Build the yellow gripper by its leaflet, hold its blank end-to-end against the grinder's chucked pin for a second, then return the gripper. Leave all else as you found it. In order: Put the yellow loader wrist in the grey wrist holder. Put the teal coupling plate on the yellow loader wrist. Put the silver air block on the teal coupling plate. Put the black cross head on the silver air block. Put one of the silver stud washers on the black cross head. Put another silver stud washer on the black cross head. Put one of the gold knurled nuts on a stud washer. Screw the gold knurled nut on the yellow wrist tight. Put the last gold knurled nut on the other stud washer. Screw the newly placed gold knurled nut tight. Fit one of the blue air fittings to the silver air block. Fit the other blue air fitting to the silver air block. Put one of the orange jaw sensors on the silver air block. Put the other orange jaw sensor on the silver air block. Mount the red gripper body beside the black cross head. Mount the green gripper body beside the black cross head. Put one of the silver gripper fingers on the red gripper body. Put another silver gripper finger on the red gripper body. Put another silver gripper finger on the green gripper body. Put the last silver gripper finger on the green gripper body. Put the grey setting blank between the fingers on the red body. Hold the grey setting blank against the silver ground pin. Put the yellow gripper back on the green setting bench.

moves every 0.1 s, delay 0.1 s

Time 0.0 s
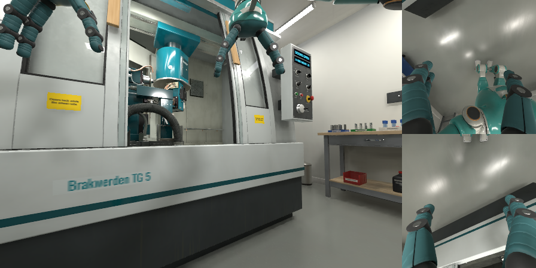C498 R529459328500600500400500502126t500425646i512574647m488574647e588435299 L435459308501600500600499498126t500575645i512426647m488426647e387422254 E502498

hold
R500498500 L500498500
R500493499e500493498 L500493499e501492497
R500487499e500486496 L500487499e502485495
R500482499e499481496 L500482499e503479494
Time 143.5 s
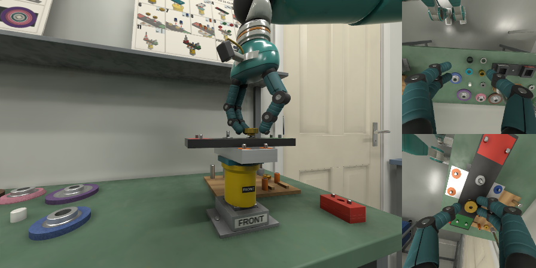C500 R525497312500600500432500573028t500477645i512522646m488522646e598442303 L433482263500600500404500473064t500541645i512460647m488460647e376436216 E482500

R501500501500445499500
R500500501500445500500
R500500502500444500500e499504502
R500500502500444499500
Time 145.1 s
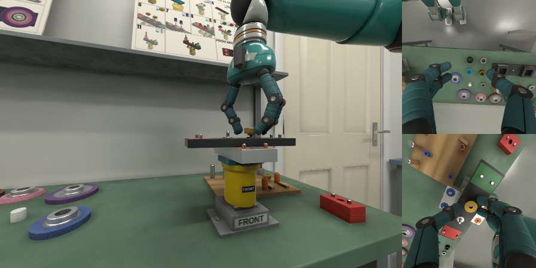C500 R524497313500600500578500438028t500477645i512522646m488522646e596452307 L433482263500600500404500473064t500541645i512460647m488460647e376436216 E482500

R500500499500468500500
R500499499500488500500
hold
hold
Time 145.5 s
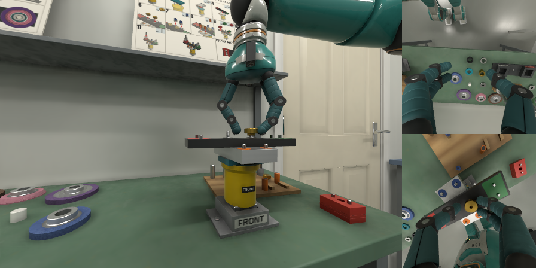C500 R523497313500600500596500472028t500477645i512522646m488522646e596452308 L433482263500600500404500473064t500541645i512460647m488460647e376436216 E482500

Rt500504500i500496500m500497500
Rt500505500m500496500
Ri500496500
Rt500505500i500501500m500496500
Rt500505500i500501500m500496500
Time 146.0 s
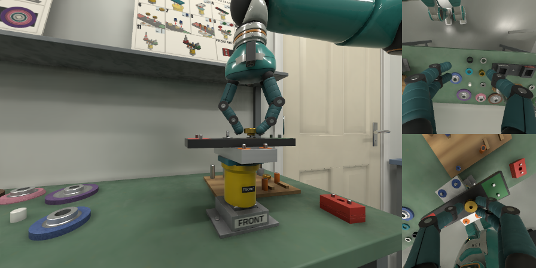C500 R524497313500600500596500472020t500482645i512520647m488519646e596452308 L433482263500600500404500473064t500541645i512460647m488460647e375436216 E482500

Rt500505500m500501500
Rt500505498i500495499m500496499
Rt500515493i500486495m500487495
Rt500523487i500479492m500479491
Rt500518491i500484494m500484494
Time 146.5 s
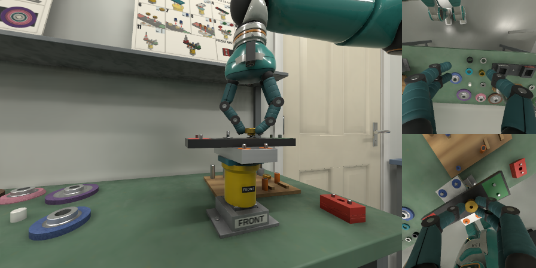C500 R523497313500600500596500472014t500486645i512518646m488516646e596453308 L433482263500600500404500473064t500541645i512460647m488460647e376436216 E482500

Rt500518491i500484494m500484494
hold
R500500501500503500500
R501500501500522500500
R501500502500543500500
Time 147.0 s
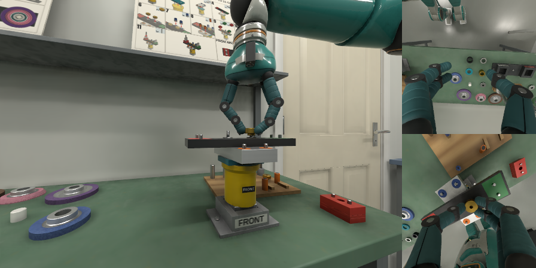C500 R523497313500600500596500471014t500486645i512518646m488516646e596453308 L433482263500600500404500473064t500541645i512460647m488460647e376436216 E482500

R501500502500554500500
R502500501500556500500t500520490i500483494m500484494e503493496
R502500501500555500500t500522489i500481493m500482493
R502500500500555500500t500525487i500479492m500480492
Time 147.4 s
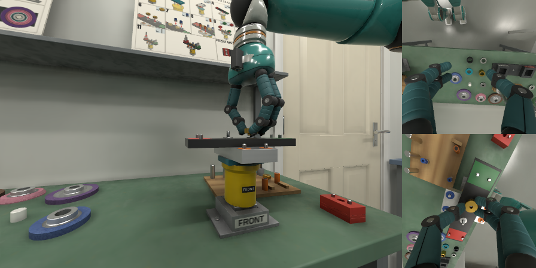C500 R524497313500600500552500415014t500486645i512518646m488516646e597451307 L433482263500600500404500473064t500541645i512460647m488460647e376436216 E482500

R502500500500555500500t500526486i500478491m500479491
R502500500500555500500e503493496
R502500499500555500500
R502500498500556500500
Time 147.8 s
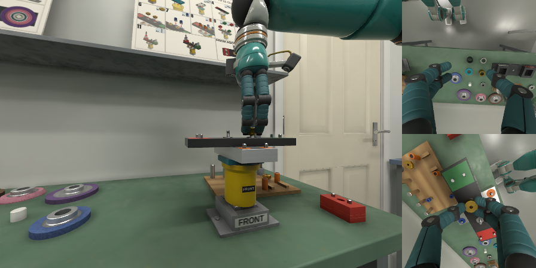C500 R524497314501600500474500404013t500486644i512518646m488515646e597449306 L433482263500600500404500473064t500541645i512460647m488460647e376436216 E482500

R502500498500556500500
R501500499500555500500e502493496
R500500498500555500500
R500500498500555500500
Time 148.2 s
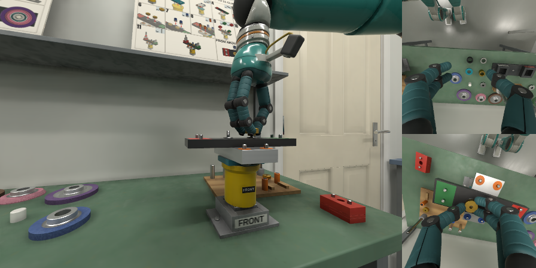C500 R525497313501600500411501454013t500486644i512518646m488515646e598446304 L433482263500600500404500473064t500541645i512460647m488460647e376436216 E482500

R500500498500556500500
R500500498500555500500e501494497
R499500498500555500500
R499500498500556501500
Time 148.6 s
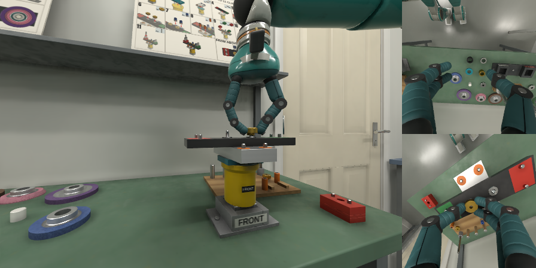C500 R525497312501600500406501533013t500486644i512518646m488515646e598444303 L433482263500600500404500473064t500541645i512460647m488460647e375436215 E482500

R499500498500555501500e499494497
R498500499500555500500
R497500499500555500500
R498500500500556500500e499494498
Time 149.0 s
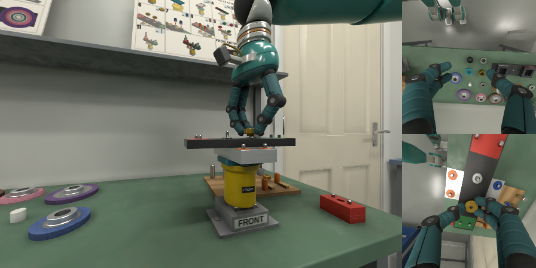C500 R525498312500600500460500592013t500486644i512518646m488515646e598442302 L433482263500600500404500473064t500541645i512460647m488460647e375436215 E482500

R498501501500556500500
R498500501500555501500
R498500501500555501500e499494497
R498500502500556500500
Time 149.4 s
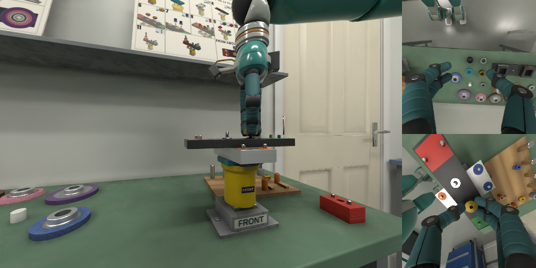C500 R524498312500600500540500592013t500486645i512518646m488515646e598440302 L433482263500600500404500473064t500541645i512460647m488460647e375436216 E482500

R498500502500556500500
R499500502500552500500
R499500502500532500500
R500500501500511500500
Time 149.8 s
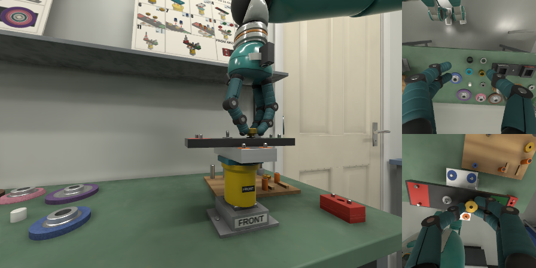C500 R523497312500600500596500528013t500486645i512518646m488515646e597438301 L433482263500600500404500473064t500541645i512460647m488460647e376436216 E482500

Rt500521489i500482493m500483493
Rt500518492i500485495m500486495
Rt500514494i500488496m500489496
R500499500t500505498i500496499m500496499
R500499500500497500500t500499500i500501500m500501500
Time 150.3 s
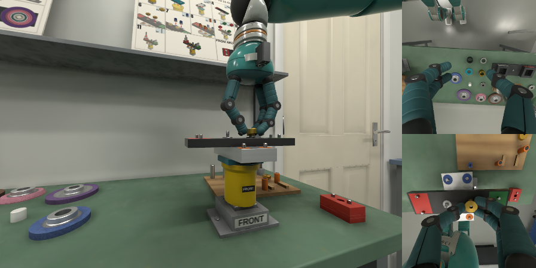C500 R523497312500600500597500525014t500486645i512518646m488516646e597438301 L433482263500600500404500473064t500541645i512460647m488460647e376436216 E482500

R500499500500478500500t500498500i500502500m500502500e501499499
R500499499500457500500t500498500i500503500m500503500
R501499499500446500500t500497500i500503500m500503500
R501500499500444500500i500502499e501505502
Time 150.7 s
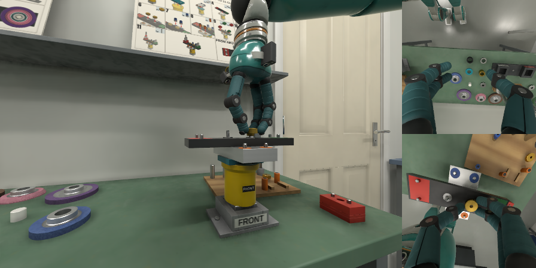C500 R524497312500600500578500562020t500483645i512522647m488519646e597438301 L433482263500600500404500473064t500541645i512460647m488460647e375436216 E482500

R501501499500445500500m500502499
R501500499500445500500i500498500
R502501500500445500500i500498500e502505501
R502500501500444500500
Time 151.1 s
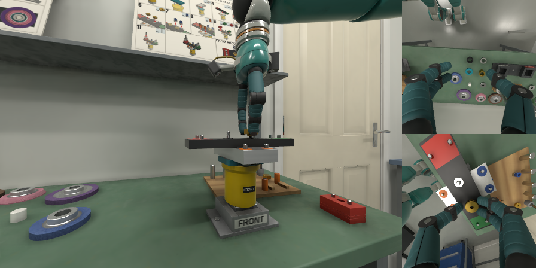C500 R524497312500600500507500600024t500481645i512522646m488522646e598441302 L433482263500600500404500473064t500541645i512460647m488460647e376436215 E482500

R502500500500444500500t500498500m500499500
R502500501500445499500t500497500i500501500m500500501
R501500501500445499500e500503502
R500500501500445500500
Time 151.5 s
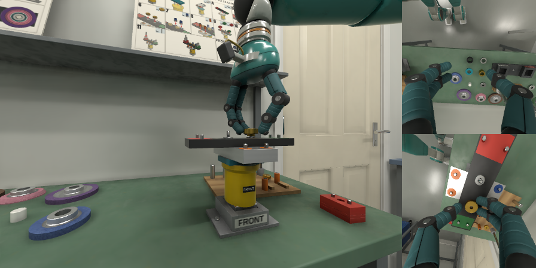C500 R525497312501600500425501566026t500478645i512522646m488522646e598443303 L433482263500600500404500473064t500541645i512460647m488460647e375436215 E482500

R500500501500445500500t500499500
R501500502500445500500t500499500e499504502
R500500502500445500500
R500500501500445500500
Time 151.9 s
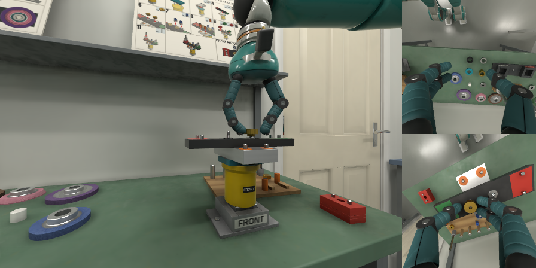C500 R525497313500600500401500490028t500477645i512522646m488522646e598445304 L433482263500600500404500473064t500541645i512460647m488460647e376436215 E482500

R500501501501445500500
R499500502501445500500m500501500e498503502
R498500501500444500500
R498500500500444500500
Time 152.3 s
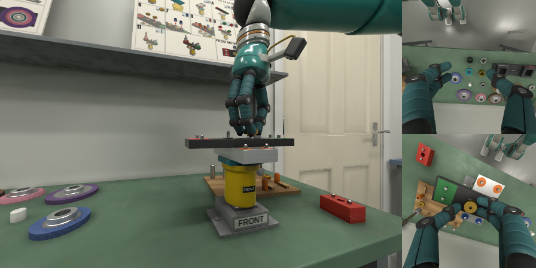C500 R525497313500600500440500420028t500477645i512522646m488522646e598447305 L433482263500600500404500473064t500541645i512460647m488460647e376436216 E482500

R499500501500445499500
R499500501501445499500e498504503
R498500500500445500500
R498500499500445500500
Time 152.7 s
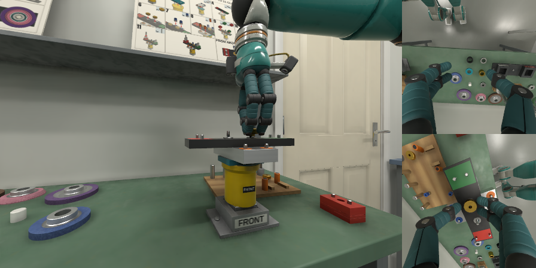C500 R524497314500600501508501400028t500477645i512522646m488523647e597449306 L433482263500600500404500473064t500541645i512460647m488460647e376436215 E482500

R498501499500445500500e500504502
R499501499500445500500
R499500499500445500500
R499501499500448500500
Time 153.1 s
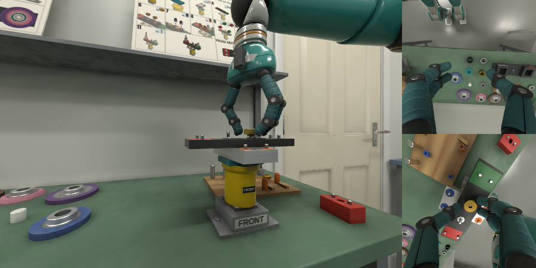C500 R524497313500600500578500437028t500477645i512522646m488523647e597452307 L433482263500600500404500473064t500541645i512460647m488460647e376436215 E482500

R499501499500467500500
R500500499500488500500
hold
R500500500
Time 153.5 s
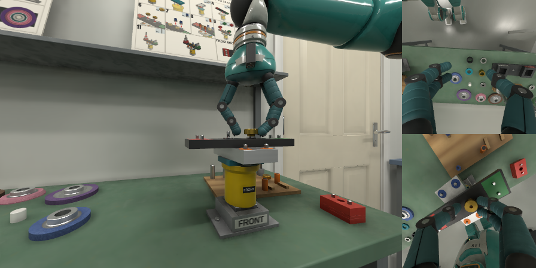C500 R523498313500600500596500473028t500477645i512522646m488523647e596454308 L433482263500600500404500473064t500541645i512460647m488460647e376436215 E482500

Rt500504500i500497500m500496500
Ri500496500m500495500
Rt500504500
Rt500504500i500501500m500495500
Rt500504500m500495500
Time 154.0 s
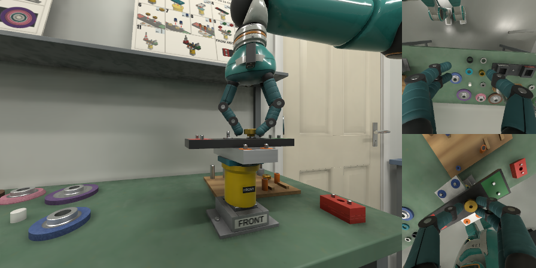C500 R523498313500600500596500472021t500481645i512520646m488518647e596454308 L433482263500600500404500473064t500541645i512460647m488460647e376436215 E482500

Rt500504500m500495500
Rt500499500m500499500
Rt500508497i500493498m500493497
Rt500515493i500487496m500487494
Rt500521490i500483494m500482492
Rt500518491i500485495m500484493
Rm500485494
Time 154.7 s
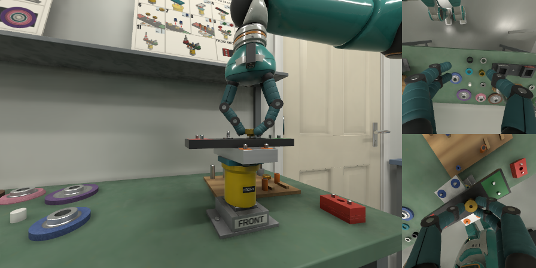C500 R523498313500600500596500472015t500485644i512519646m488515646e596454308 L433482263500600500404500473064t500541645i512460647m488460647e376436215 E482500

R500500501500504500500t500518492i500485495e502496498
R501500501500523500500e502494497
R501500502500543500500
R501500502500553500500
